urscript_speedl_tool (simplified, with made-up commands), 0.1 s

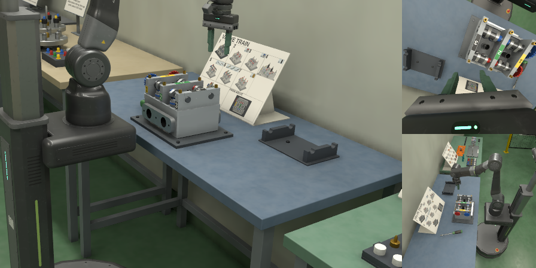R 81 391 1800, 0 100 0, -87 0 49, 50. Base. Camera 695, 2 36 93, 100 -5 0

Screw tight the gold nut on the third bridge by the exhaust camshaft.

halt
